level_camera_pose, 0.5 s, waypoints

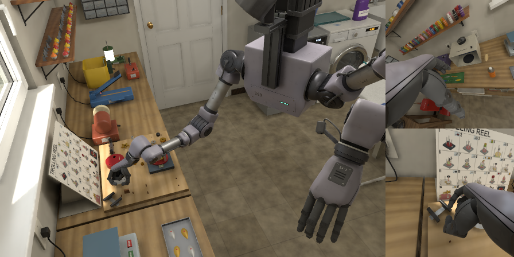R -408 1033 1009, -8 91 -40, -97 3 24, 8, tips 15 30 109, 22 63 110, 5 43 74, -11 40 66, -27 38 60. L 235 571 447, 0 100 0, 69 0 73, 96, tips 15 12 123, 26 -105 124, 5 -106 125, -16 -106 122, -40 -102 103. Base. Camera 1127, -4 59 81, 100 7 0
R398758502492591460403503524008t500500500i500500500m500500500r500500500l500500500 L559643362500600500569500573096t500500500i500500500m500500500r500500500l500500500 B500500500

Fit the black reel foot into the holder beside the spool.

R392761501466587463432504573009m500500499r500500499
